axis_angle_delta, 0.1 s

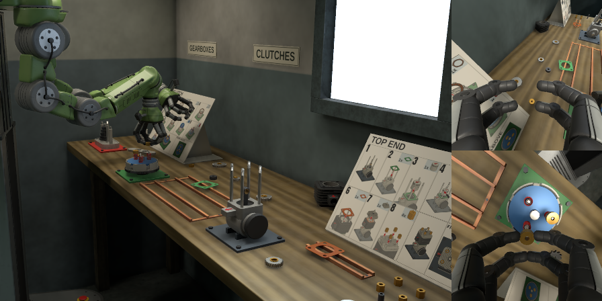R 431 52 113, 0 0 -100, -79 61 0, 16, tips 18 -15 131, 18 17 131, -18 6 131, -18 -5 131. L 587 165 200, 56 -58 -58, -72 -69 0, 28, tips 19 22 131, 18 -22 130, -18 -22 131, -18 21 130. Base. Camera 270 -1861 548, 23 95 -23, 97 -23 1

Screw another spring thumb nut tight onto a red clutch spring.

right position: 0.0 0.0 0.0; gripper: 0.2; thumb: 0.0 0.4 -0.2; index: -0.3 -0.8 -0.3; middle: 0.0 -0.7 -0.4; ring: 0.0 0.7 -0.3
left position: 0.0 0.0 0.0; gripper: 2.8; thumb: 0.0 0.0 0.0; index: 0.0 0.0 0.0; middle: 0.0 0.0 0.0; ring: 0.0 0.0 0.0
base: 0.0 0.0 0.0
